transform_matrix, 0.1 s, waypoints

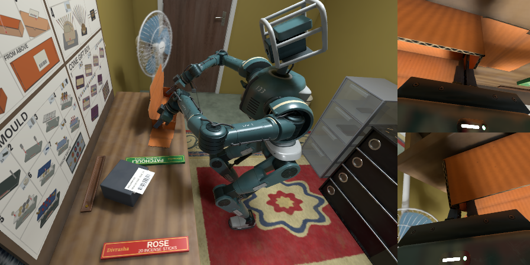R 521 -275 49, 70 -6 -71, 11 99 2, 12. L 560 21 26, 54 -7 -84, 10 99 -2, 2. Base. Camera 463 786 634, -11 -76 -64, -99 5 11
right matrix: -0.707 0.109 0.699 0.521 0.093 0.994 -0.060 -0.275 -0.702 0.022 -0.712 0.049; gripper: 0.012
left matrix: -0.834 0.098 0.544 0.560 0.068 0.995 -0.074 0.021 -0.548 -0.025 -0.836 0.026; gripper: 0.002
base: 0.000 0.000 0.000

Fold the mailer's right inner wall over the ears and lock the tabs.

right matrix: -0.708 0.105 0.698 0.521 0.084 0.994 -0.064 -0.274 -0.701 0.014 -0.713 0.052; gripper: 0.008
left matrix: -0.835 0.095 0.542 0.561 0.083 0.995 -0.046 0.022 -0.544 0.006 -0.839 0.023; gripper: 0.000
